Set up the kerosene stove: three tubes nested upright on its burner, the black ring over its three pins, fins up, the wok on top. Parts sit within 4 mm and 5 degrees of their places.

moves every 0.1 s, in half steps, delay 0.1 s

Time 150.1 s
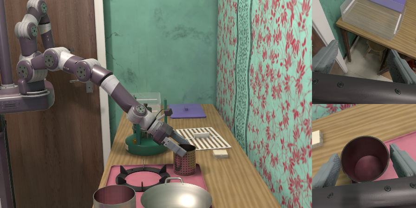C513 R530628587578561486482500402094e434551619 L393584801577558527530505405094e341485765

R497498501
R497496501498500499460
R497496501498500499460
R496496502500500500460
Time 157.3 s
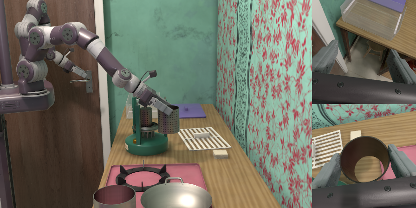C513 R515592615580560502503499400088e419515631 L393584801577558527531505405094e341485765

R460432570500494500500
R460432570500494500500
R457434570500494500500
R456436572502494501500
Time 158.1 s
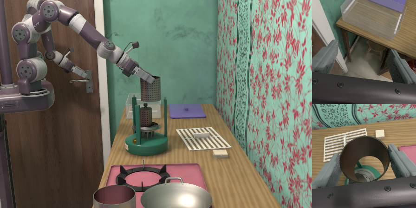C513 R496567645580560508511499401088e396492648 L393584801577558527531505405094e341485765

R469508549e477502513
R480512533500496500500e491500506
R492510516e499500502
hold
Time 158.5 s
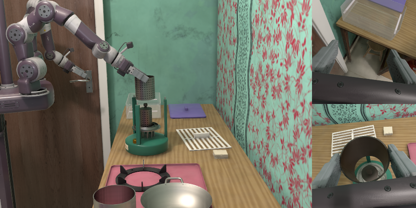C513 R490569655580559511514499401088e389492652 L393584801577558527531504405094e341485765

hold
hold
R495516497502498501500
R494540494e521514495
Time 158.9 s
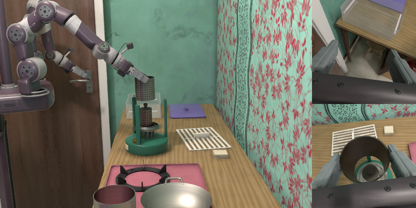C513 R490570655580560511514499401088e390492652 L393584801577558527531504405094e341485765

R498564496
R499582497
R498588499
R498584499
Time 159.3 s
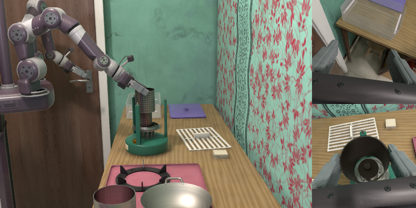C513 R490586654579560512515500401088e395499651 L393584801577558527530504405094e341485765

R497566501
R496542499
R496520499
hold
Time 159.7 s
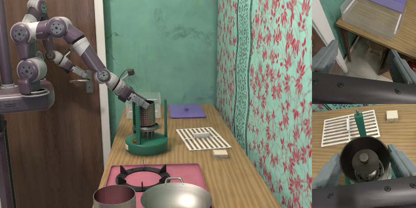C513 R490599654579560512515500401088e401509650 L393584801577558527530504405094e341485765

hold
hold
R500500500
R502504501
R500506500
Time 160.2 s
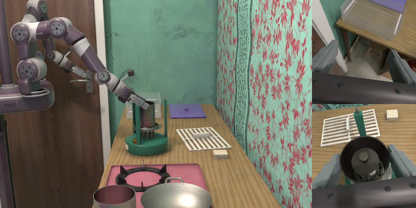C513 R490599654579560512515500401088e401510650 L393584801577558527530504405094e341485765

R500506500
R498506499
R497506501
R497506501
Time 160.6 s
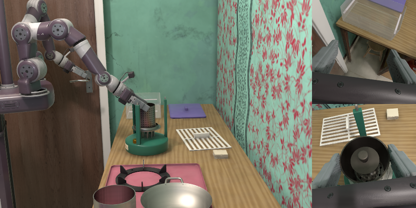C513 R490601654579560512515500401088e402511650 L393584801577558527530504405094e341485765

R498506499
R498506499
hold
R498498499
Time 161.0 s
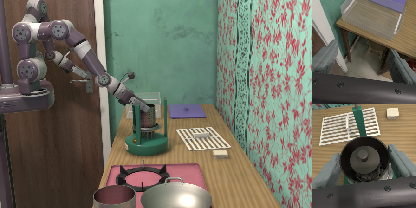C513 R490602655579560512515500401088e403512650 L393584801577558527531504405094e341485765

hold
hold
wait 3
R497498501500500500510
hold
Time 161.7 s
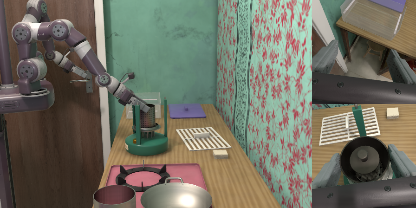C513 R490602654579560512515500401088e403512650 L393584801577558527530504405094e341485765

hold
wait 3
R499500497
hold
hold
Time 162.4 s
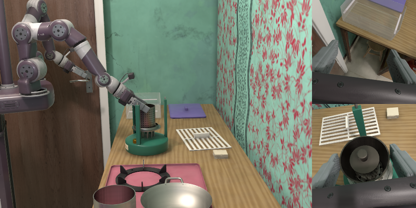C513 R490602654579560512515500401094e403512650 L393584801577558527530504405094e341485765

R496484499
R491466499
R485450497498498499500
R482442498
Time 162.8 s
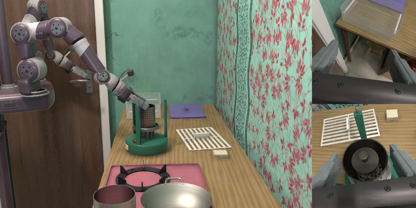C513 R489598654579560512515500401094e401510650 L393584801577558527531504405094e341485765

R482438498500500500500e472452503 Le498500499
R487436498500500500460
R492448497500500500460
R497462498500500500460
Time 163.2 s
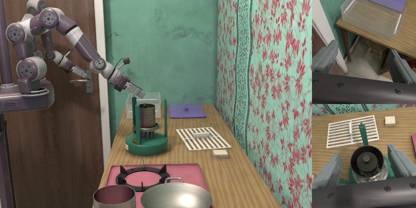C513 R486584654579560512516499401071e393500651 L393584801577558527530504405094e341485765

R500478500502500501474
hold
R500498500500500500500
hold
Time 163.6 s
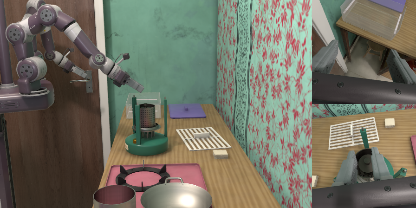C513 R486581654579560512515500401030e391496651 L393584801577558527530504405094e341485765

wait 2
B500497499
B499489495
B498478489
B497467483
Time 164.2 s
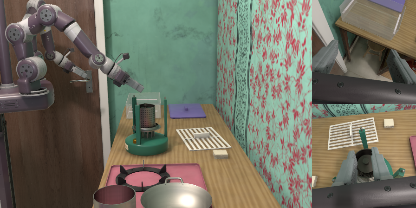C513 R486580652579560511515499401030e391497648 L394585800577558527530504405094e342485763

B495457479
B494448475
B494442471
B493438469
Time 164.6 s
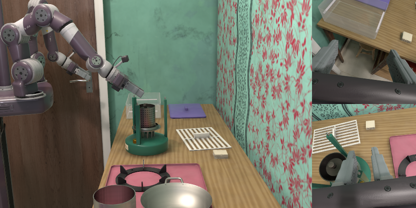C513 R487581624580560507509499400030e393497627 L405585777578558522524504403094e350485744

B492436468
B493437469
B493439470
B494443472
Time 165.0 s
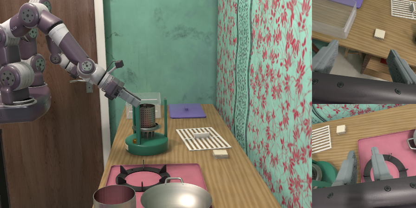C513 R485581582580560499499500400030e391497595 L418584743580558514514504401094e361485715

B495450475
B495459480
B496469485
B498480490
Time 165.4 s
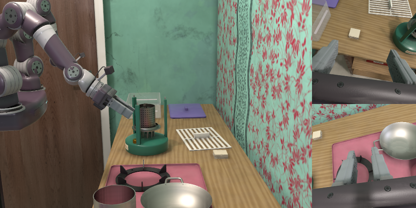C513 R481581548580560493491500400030e388496569 L426584713581558508507505400094e367485691

B500491495
hold
hold
hold
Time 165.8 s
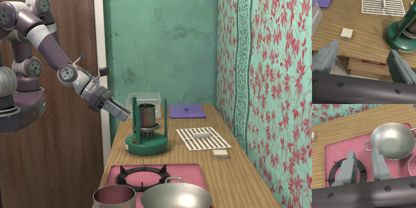C513 R479581541580560491490500401030e387496562 L428584707581558507505505400094e368486686

R498500496
hold
hold
hold
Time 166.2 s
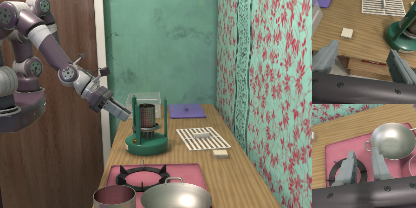C513 R479581541580560491489500401030e387497562 L428584707581558507505504400094e368485685

hold
R496508488
R493520471500502500500e518500483 Le498500499
R490532457501504503500
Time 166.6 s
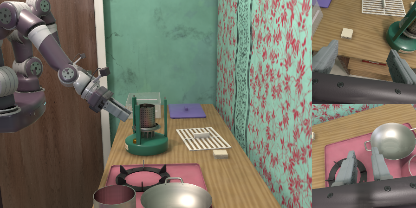C513 R479581540580560491489500401030e388497562 L428584708581558507505504400094e368485685

R488540443501504503500
R484548434501504503500
R482552427499504504500
R480554426499506504500
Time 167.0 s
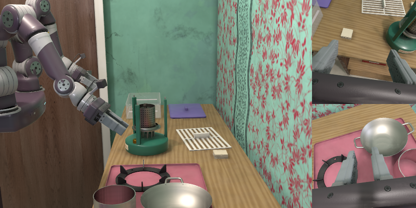C513 R477590528578561490487500401030e393500554 L428584707581558506505504400094e368486685

R482554427501506503500
R481550434501504503500
R484544446501504503500
R488532461499504502500
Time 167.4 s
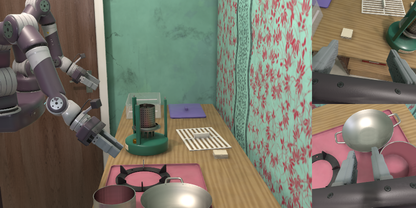C513 R473602513576564488484500401030e398508543 L428584707581558506505504400094e368486685

R492522476
R495512489
hold
R497498501500502500500
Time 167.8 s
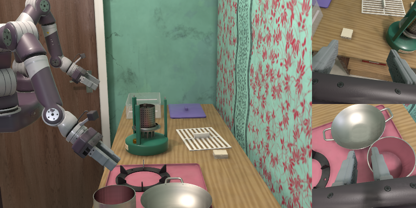C513 R472608507576564487483500401030e399512539 L428584707581558507505504400094e368486685

hold
R499500502
R503514499
R505528496
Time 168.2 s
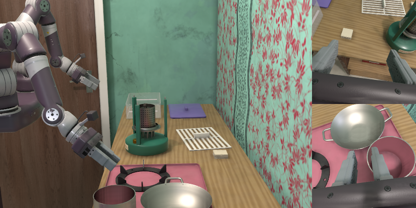C513 R472608507576564486482500402030e399513539 L428584707581558507505504400094e368486685

R508538496
R509542497
R508542498
R507538500
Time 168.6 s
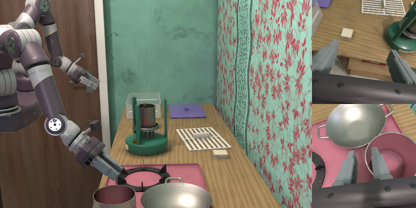C513 R474616506575564487482500402030e403519536 L428584707581558507505504400094e368486685

R507532500
R506526499
R503512499
hold
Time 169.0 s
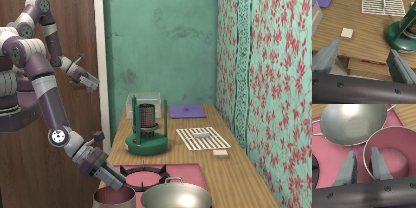C513 R475624506575564487482500402030e405526535 L428584707581558507505504400094e368486685

hold
hold
R497500501500500500470
hold
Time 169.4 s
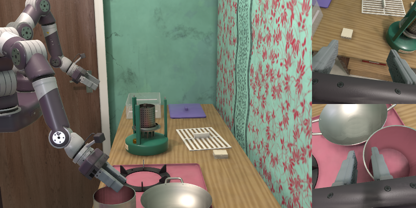C513 R476624506575564486482500402030e406527535 L428584707581558507505504400094e368486685

R499498502
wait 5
R497496501
hold
hold
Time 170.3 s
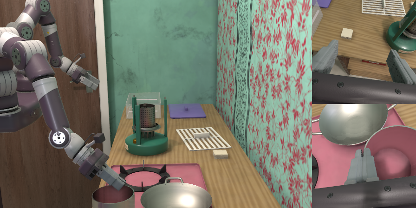C513 R476624506576564487482500402003e406527534 L428584707581558507505504400094e368486685

R499478502
R498456503
R500434507
R500420517500496500500
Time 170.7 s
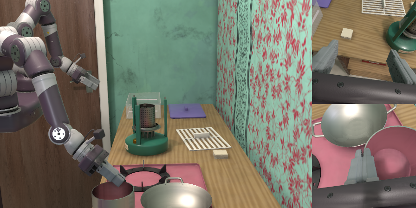C513 R476620506575564486482500402003e404523536 L428584707581558507505505400094e368486685

R503416536500490500500
R506418555500486500500
R509426576500480500500
R508438592500476500500
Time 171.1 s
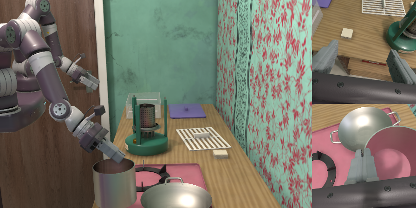C513 R476603513576565490487500401003e400509542 L428584707581558507505505400094e368486685

R508448602500474500500
R511452606500472500500
R509456608500470500500
R508458607501470498500
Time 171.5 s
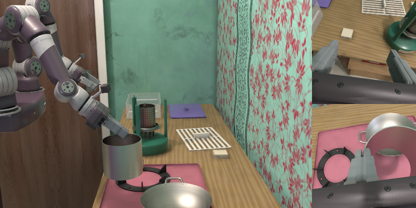C513 R478591534576565504505500400003e396499552 L428584707581558507505505400094e368486685

R507458608503470499500
R505458607502470501500
R502458608500470500500
R502458608501470498500
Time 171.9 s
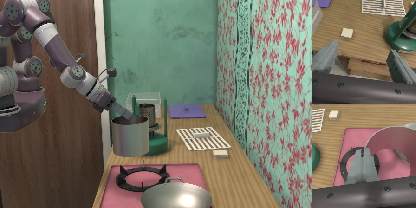C513 R480583557573565520526500404003e394493560 L428584707581558507505505400094e368486685

R502458608501472498500
R501460607500472500500
R499460608500470500500
R498460607502470501500
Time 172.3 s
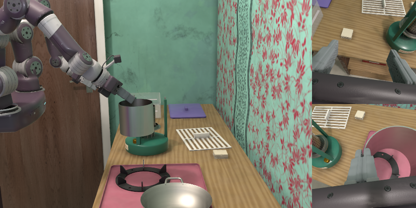C513 R480574581568565535546500411003e392488567 L428584708581558507505504400094e368486685

R497458604503472499500
R497458604501472498500
R496456606500472500500
R494458605500472500500
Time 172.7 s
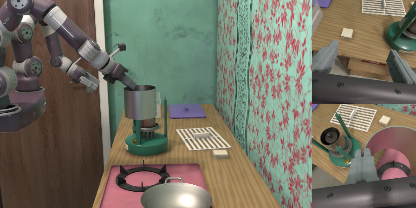C513 R480565604559565548563500423003e392484573 L428584708581558507505504400094e368486685

R492460605501472498500
R492464605501472498500
R491474607502474501500
R491484610502474501500
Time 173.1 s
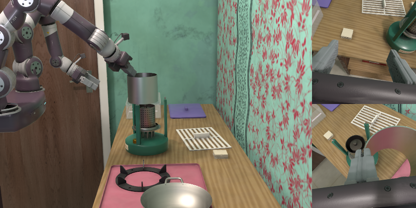C513 R479558627547565559578500437003e394483579 L428584708581558507505504400094e368486685

R491496610501472498500
R492508605501474498500
R490522590503478499500
R490532573503484499500
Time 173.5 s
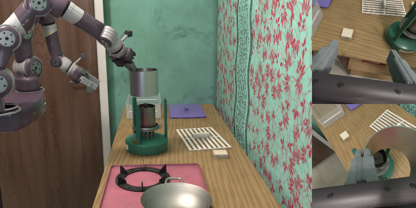C513 R477557651534566567589501454003e401487587 L428584708581558507505504400094e368486685

R493534546501490498500
R494530523501494498500
R496516507
R497502501
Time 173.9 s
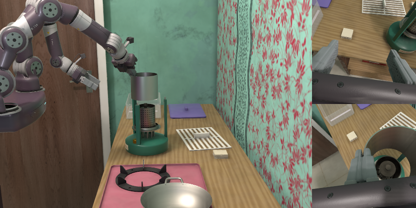C513 R476565662528565571592501462003e406493593 L428585708581558507505504400094e368486685

hold
hold
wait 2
R498498496
R497498493
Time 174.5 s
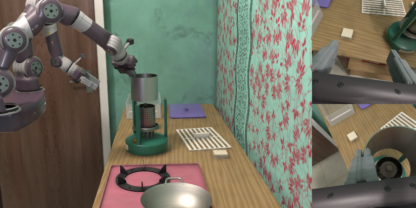C513 R476566663528565571592502462003e406493594 L428585708581558506505504400094e368486685

hold
hold
hold
R499516497499498497500
R502540497498496496500
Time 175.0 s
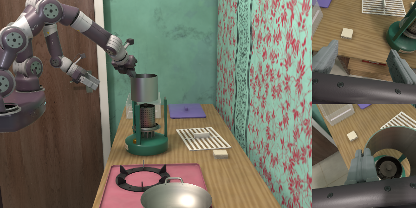C513 R476566662528565571592502462003e406493593 L428585708581558507505504400094e368486685

R502564497
R501580498
R498586499
R497584498501500498500
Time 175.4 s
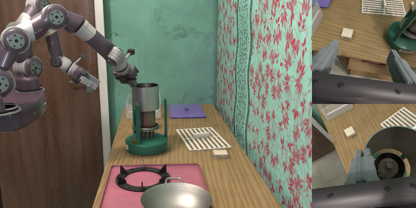C513 R477579662528565571593500464003e411500596 L428585708581558507505504400094e368486685

R497566498
R497542498
R497520498
R498504496
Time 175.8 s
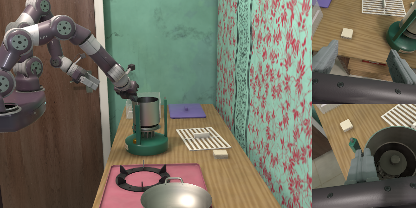C513 R476594662528565571593500464003e416509598 L428585708581558507505504400094e368486685

hold
hold
R498498499
R497500498502502501500
R498504496
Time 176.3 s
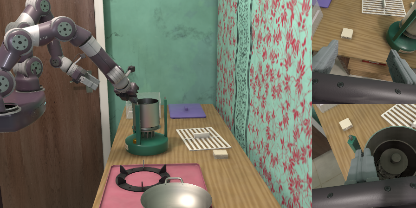C513 R476595662528565571593500464003e416509598 L428585708581558507505504400094e368486685

R498506496
R498506499
R498504499
R498504499
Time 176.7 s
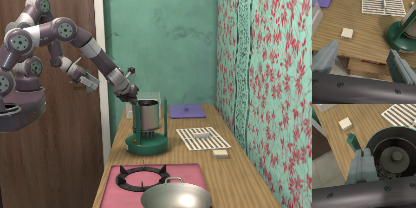C513 R476597662528565571593501463003e417510598 L428585708581558507505504400094e368486685

R498506496
R498506496
hold
R497502498
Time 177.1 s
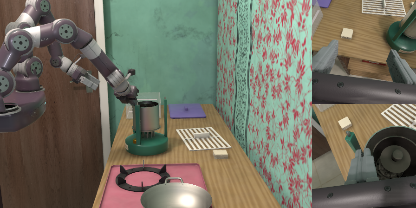C513 R476598662528565571593501463003e417511598 L428584708581558507505504400094e368486685

hold
R499498497
hold
hold
